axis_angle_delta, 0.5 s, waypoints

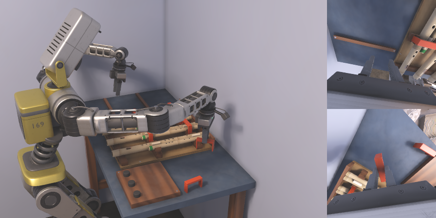R 571 -295 132, 0 0 -100, -72 -69 0, 19. L 398 307 147, -17 2 -98, -10 -100 0, 40. Base. Camera -226 -1457 988, 41 79 -45, 89 -46 0

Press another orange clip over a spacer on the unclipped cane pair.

right position: 3.0 10.7 0.4; rotation: 0.01 0.00 -1.00 34.6; gripper: 1.0
left position: 0.0 0.0 0.0
base: 0.0 0.0 0.0
